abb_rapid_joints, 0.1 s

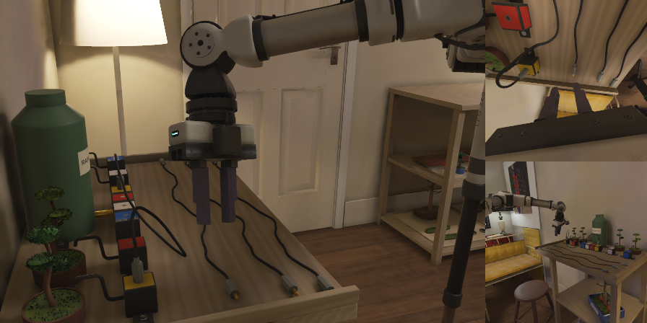R joints -71 103 104 83 -84 -86 40, 726 385 110, -6 37 -93, -79 -59 -18, 28. Torso joints 629. Base. Camera 669 924 361, 4 -95 -31, -100 -4 0
MoveAbsJ [-71.4,102.9,103.8,83.4,-83.7,-85.9,39.6], vmax, fine, tool0;
g_MoveTo 28.2;
Set_torso [629.5];
Set_base [0.0,0.0,0.0];

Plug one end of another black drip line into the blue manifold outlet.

MoveAbsJ [-67.9,102.7,108.2,83.6,-80.1,-88.5,41.1], vmax, fine, tool0;
